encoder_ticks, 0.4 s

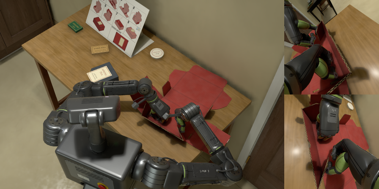R joints 52 54 -51 122 65 -83 24, 413 -188 39, -17 -10 -98, 81 55 -20, 6, tips 16 17 107, 19 32 84, 6 43 74, -10 40 66, -22 39 60. L joints 67 14 -74 86 86 -69 -37, 422 -77 -3, 2 4 -100, 21 98 4, 4, tips 16 -19 106, 19 -31 83, 6 -44 74, -10 -40 66, -21 -39 60. Torso joints 324. Base. Camera -481 -414 1497, 54 26 -80, 41 -91 -1
2643,2665,1469,3437,2790,1102,2318,6,16,17,107,19,32,84,6,43,74,-10,40,66,-22,39,60,2807,2205,1204,3031,3029,1262,1630,4,16,-19,106,19,-31,83,6,-44,74,-10,-40,66,-21,-39,60,324,0,0,2048

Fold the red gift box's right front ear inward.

2638,2770,1547,3449,2881,1166,2241,5,16,17,106,19,32,84,6,43,74,-10,40,65,-21,39,60,2787,2204,1199,3017,3031,1274,1610,5,16,-17,106,19,-31,83,6,-44,73,-10,-40,65,-21,-39,59,324,0,0,2048
